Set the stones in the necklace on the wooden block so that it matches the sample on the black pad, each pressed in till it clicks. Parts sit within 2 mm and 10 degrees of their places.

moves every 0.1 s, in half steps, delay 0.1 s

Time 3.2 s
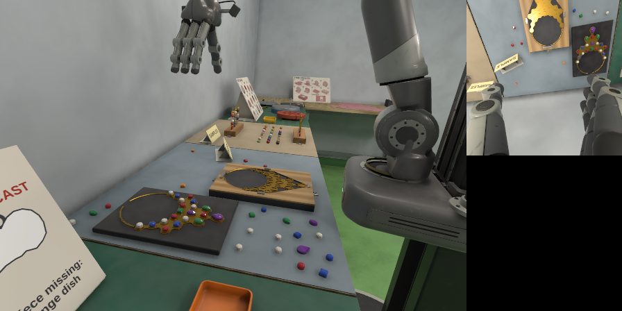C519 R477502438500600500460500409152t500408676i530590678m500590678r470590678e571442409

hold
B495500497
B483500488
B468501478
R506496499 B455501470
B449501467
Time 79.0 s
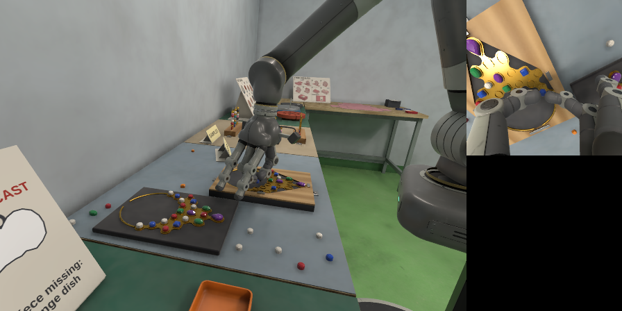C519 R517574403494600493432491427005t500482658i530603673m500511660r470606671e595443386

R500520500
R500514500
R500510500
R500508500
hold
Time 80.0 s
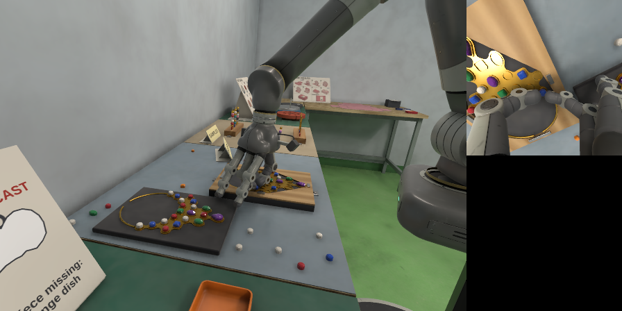C519 R517578403494600493432491427006t500482658i530603673m500511660r470606671e592445387

R499494498502500499500t500496500m500504500
R496490495504500498500t500499500i500510493m500505500r500509494
R490490489506500495500t500501500i500515490r500512491
R487492486509500491500i500516489r500515489
R490502489507500492500i500512491r500510492
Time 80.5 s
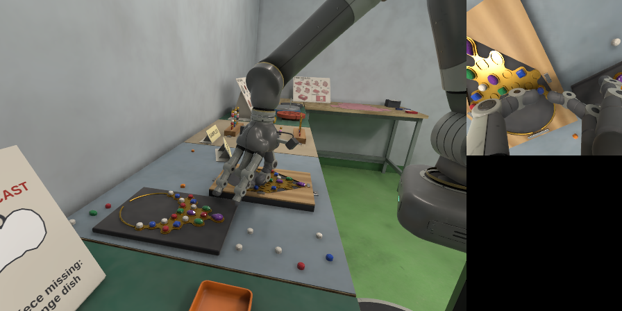C519 R516576402496600496432495427013t500479658i530611668m500516660r470612667e592445385

R497510493505500496500i500508494r500507494
R499514498r500504496
R499518498i500502498
R499518498i500501499
Ri500503497
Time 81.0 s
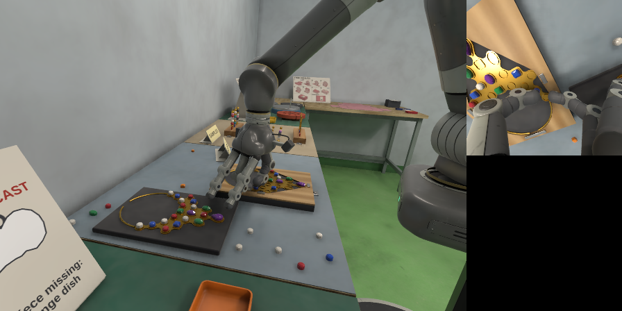C519 R515578401500600501432501427013t500481656i530622660m500517660r470624657e589446383

Rt500499504
hold
R498512496t500494505m500505500
R498504496t500490505m500507500
R498494496t500489505
R499482494t500489504
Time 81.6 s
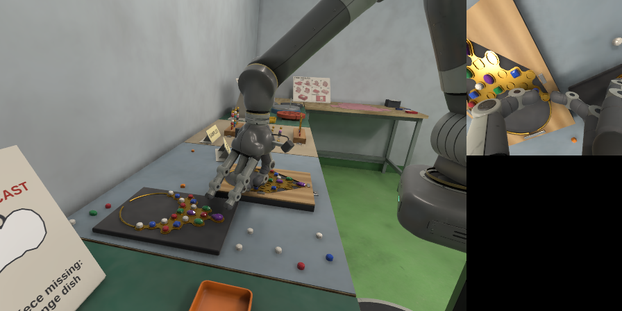C519 R514577400500600501432501427023t500476658i530622659m500523660r470624657e589446383

R499474485498498501500t500491503
R496478449497496504500t500499499
R489490412495494504500t500503498
R487498389495490504500
R487502384494490505500t500503499e501500469
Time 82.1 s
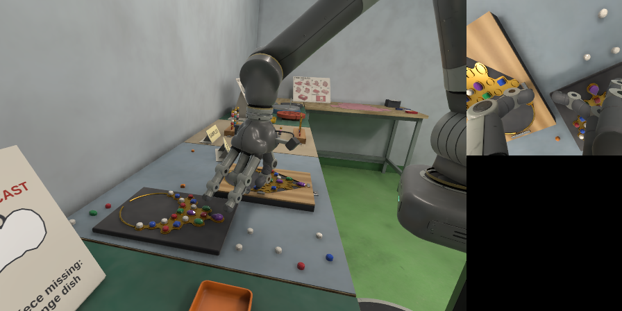C519 R513573386498600498435497424029t500471659i530622659m500524660r470624657e593444381

R489512388494492505500t500502499
R489522401494492505500
R492526437
R498520472
R500510491
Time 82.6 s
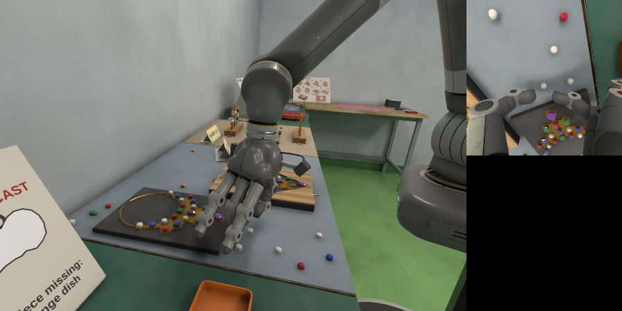C519 R511578361495600494440492420027t500473658i530622659m500524660r470624657e590446373

hold
hold
hold
R500510504498498501500t500504500i500503498m500495500
R500520504
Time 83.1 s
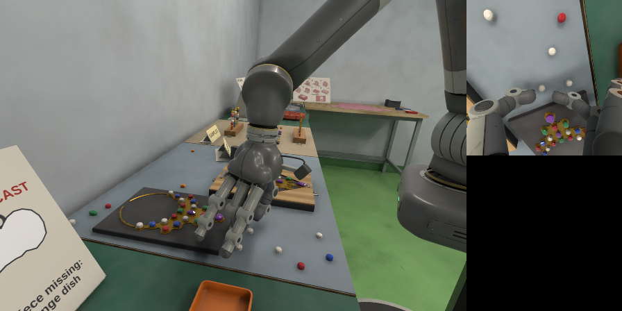C519 R511579361495600493440491420026t500474658i530623659m500523660r470624657e589446374

R499524503t500504500m500495500
R500520500t500504500m500494500
R500514500m500495500
R501508502t500504500m500495500
R501504502t500504500m500494500
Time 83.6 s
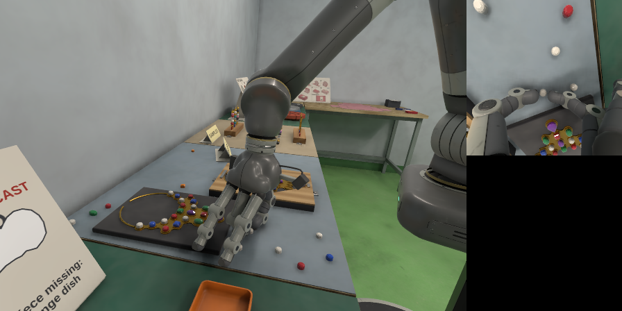C519 R511584361495600493441491420012t500479658i530624657m500515660r470624657e586448373

Rt500504500m500494500
Rt500504500m500494500
Rt500500499m500499499
Rt500501498i500497503m500496497r500497503
Rt500502498i500493506m500495496r500494505
R501498502500498500500t500503498i500493506m500494497r500493506
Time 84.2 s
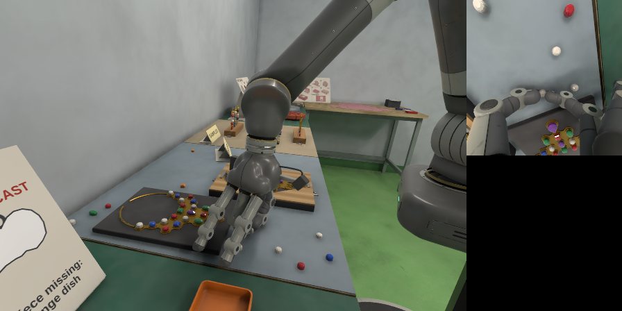C519 R511584362495600493441491420006t500481658i530622659m500511660r470622659e586448373

R506488517500494500500i500492506m500495498r500492506
R511476537500490500500i500492506r500492506
R519464568500482500500i500492506r500492506
R525458594500474500500i500492505r500492505
R531464607499472498500i500492505r500492505
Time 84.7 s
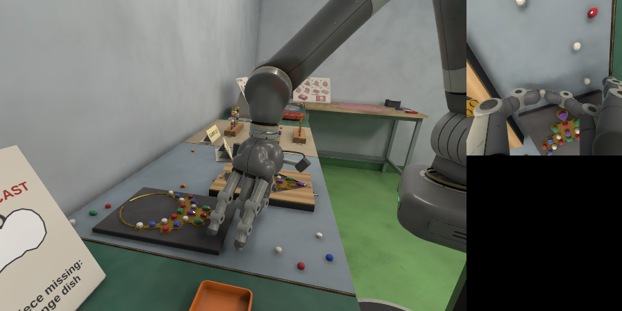C519 R514578373495600492450491414006t500481658i530611668m500510660r470612667e591445378

R532472609499472498500i500494504r500492505
R530484605501472497500i500494504r500493504
R527496600502472499500
R521502577500480500500i500498501
R515504550500488500500
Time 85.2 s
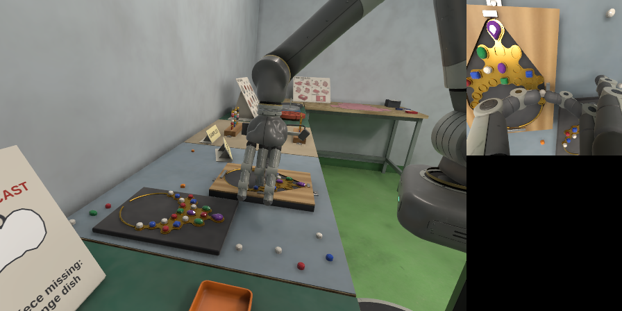C519 R522573403497600490476490403006t500481658i530602673m500510660r470601673e598442389

R507506523502494499500
R501506506
hold
hold
hold
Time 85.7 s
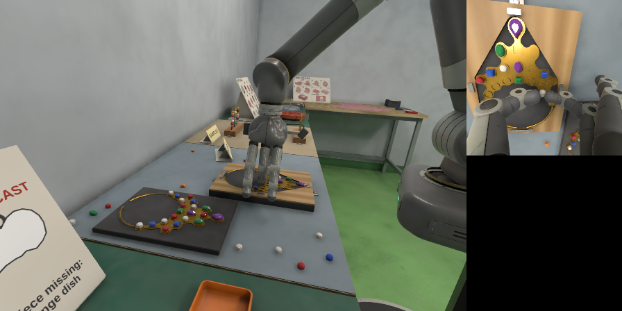C519 R522574406498600491479491403006t500481658i530602673m500510660r470601673e597443390

R502510499
R501520497502500499500e486504493
R501522497
R502516499i500499500r500499501
R501510502
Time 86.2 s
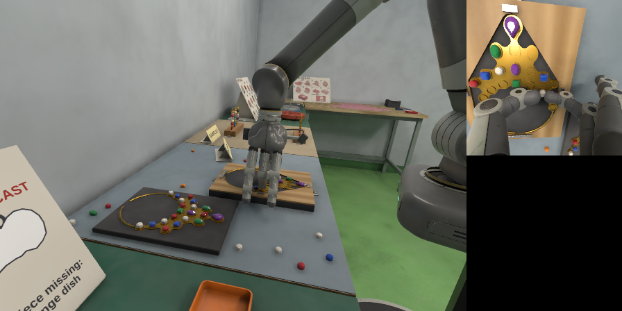C519 R523578406499600492479492403006t500481658i530602673m500510660r470601673e594444390

R498506501
R500504500i500499501
hold
hold
R500502500t500502500m500497499
Rt500500501i500501499m500499500
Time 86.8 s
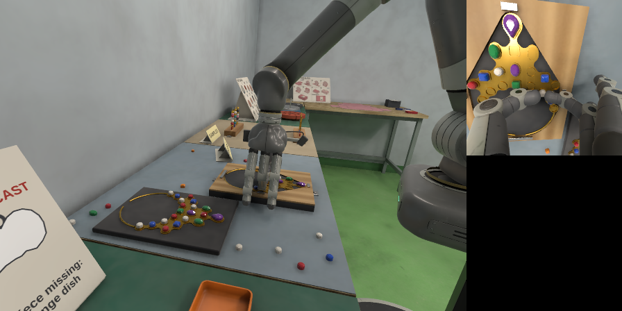C519 R523579406498600492479492403006t500481657i530600674m500510660r470600674e594444390

R500500500t500498500i500501499m500502500
R500498500t500497500m500503500
R499492498t500496500m500504500
R499486494504500498500t500498500i500504498m500505500r500505497
R498488486510500498500t500501500i500513492m500504500r500514491
R496494482512500497500t500502500i500516489m500503500r500516490
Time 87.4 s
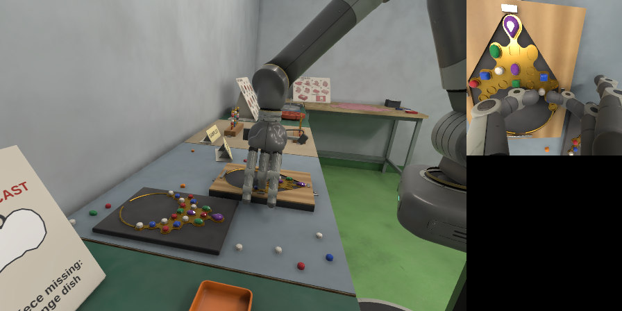C519 R522577405499600494478494403013t500478658i530603672m500515660r470602673e595443388

R498502486510500498500i500516489r500516489
R499508494i500512491r500512491
R501514497502500499500i500507494r500508493
R500518500
R499518498i500502498
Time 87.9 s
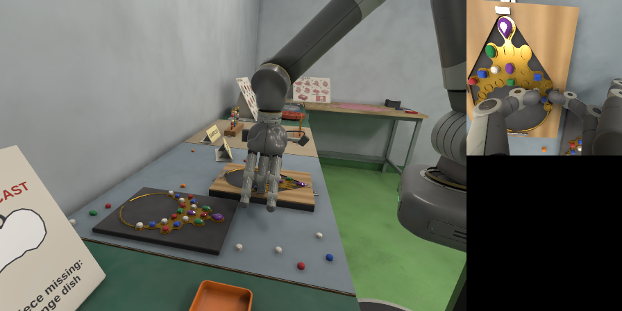C519 R522577403500600501478501402013t500481656i530622660m500517660r470622659e594443386

Rt500500503i500505496
Rt500499504i500505496
Rt500499505
R498510496t500493505m500505500
R498502496t500489506m500507500r500501500
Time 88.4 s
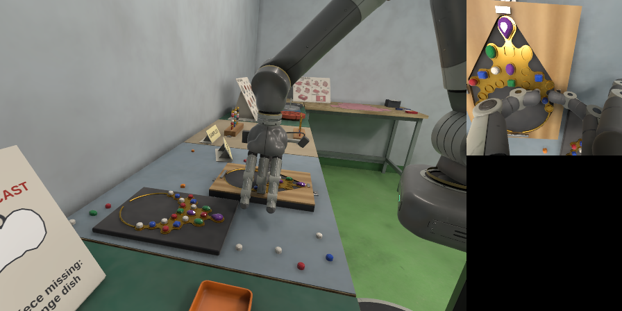C519 R522578403500600501478501402012t500482655i530624658m500517660r470624657e594443386

R498492496t500488506
R497482499t500488505
R491474500498500501500t500491503i500502498
R473480495500500504500t500500499
R451490490501500506500t500504497
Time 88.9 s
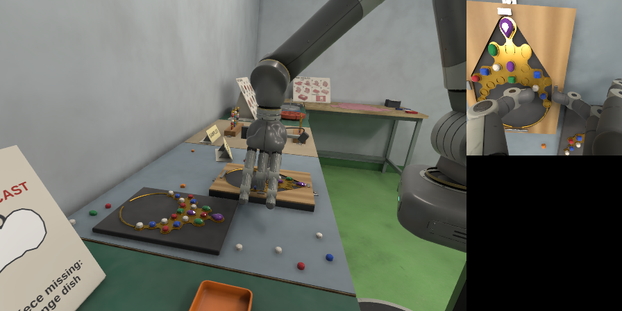C519 R520573402500600500478500402032t500469661i530623658m500524660r470625657e596443386

R423498483500500509500
R401500478499502512500
R384500475500502513500
R374500471501502517500
R369500471500502518500
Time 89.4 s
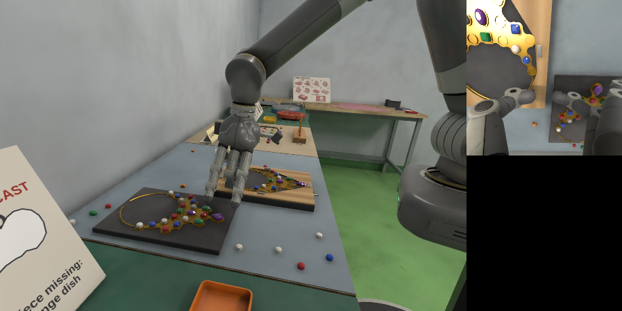C519 R495573396490600500477498403028t500473658i530623659m500524660r470625657e581450385

R369500471500502518500e436544486
R370500473500502518500e436548482
R369500471500502520500
R369500471500502520500
R372500472502502519500
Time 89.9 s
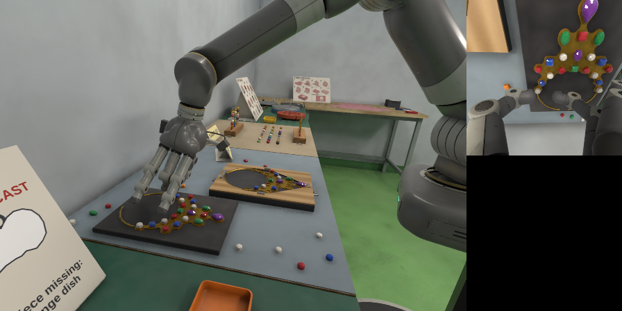C519 R462573389477597501475495403028t500473658i530623659m500524660r470625657e566461381

R379500473501502517500
R391502476501500517500
R415512483501500515500
R439518487499500512500
R463520493
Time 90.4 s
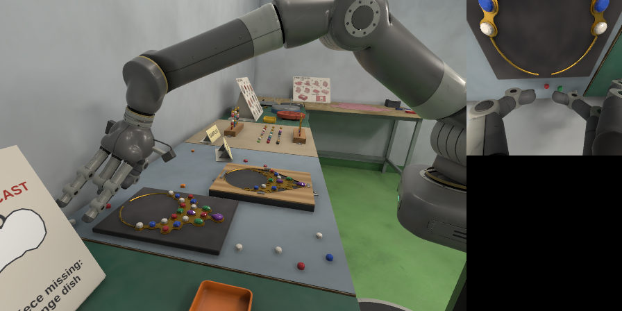C519 R430575381465593502475492404028t500473658i530623659m500524660r470625657e549483378

R484518499500500504500
R496510500
hold
hold
R501508502501500502500t500503500i500502498m500495500
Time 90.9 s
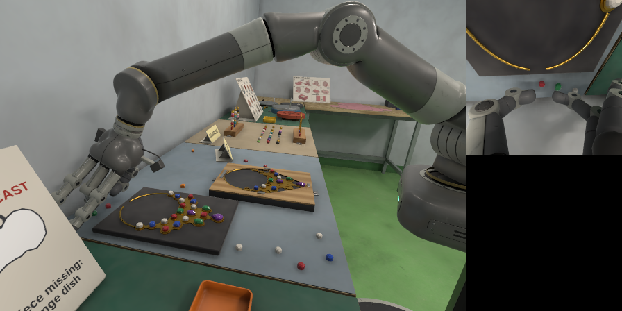C519 R427578380462593502475491404028t500473658i530623659m500524660r470625657e547486378

R501518502t500504500
R501522502t500504500m500495500
R500520500t500504500m500495500
R500514500t500504500m500495500
R500510500m500495500
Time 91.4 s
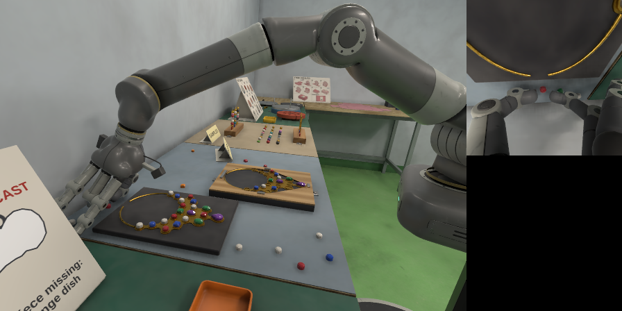C519 R427583380462592502475492404017t500477659i530622659m500518660r470625657e547487378

Rt500504499m500494499
Rt500504499m500495499
Rt500504500m500495500
Rt500504499m500495500
Rt500500499m500499500
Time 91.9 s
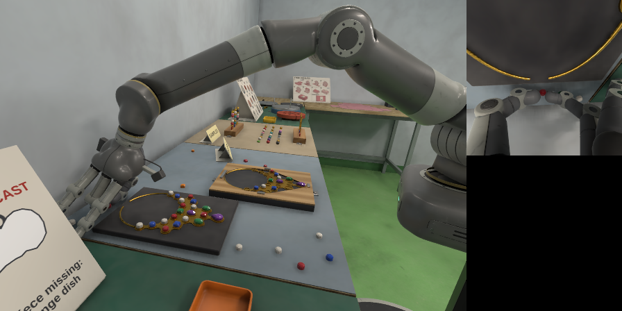C519 R427583380462592502475492404006t500482658i530622659m500511660r470625657e547487378

Rt500501498i500501499m500497497r500498502
R502498499t500502498i500497503m500495497r500493506
R510488498i500494505m500496497
R522476496499500498500t500504499i500493505m500495498r500492506
R541464494498500496500i500494505r500492506
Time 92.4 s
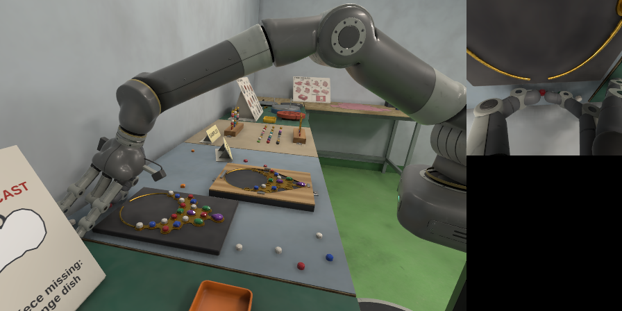C519 R427583380462592502475492404006t500481658i530619662m500510660r470619662e547486378

R562458491497500493500i500494504r500492506
R585462484498500490500t500504498i500493505r500492505
R602474483498500487500i500495503r500493504
R615486481498498486500i500495503r500495503e562432491
R621494480495498485500r500494503e563438492
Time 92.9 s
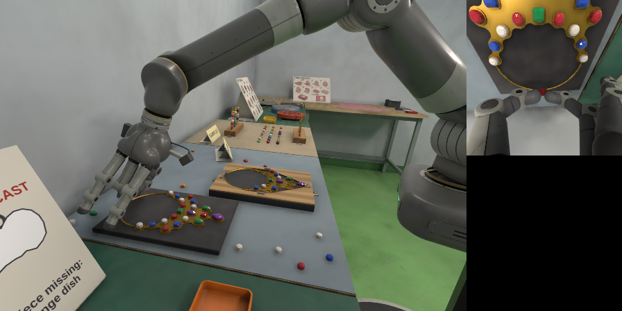C519 R450573377468595500475491404005t500482658i530608670m500511660r470607670e564464377

R623500480495500485500i500496502r500494503
R623500480497500484500
R623500480496498482500i500496502m500494497
R620500479496498482500i500496502
R621502480497500484500
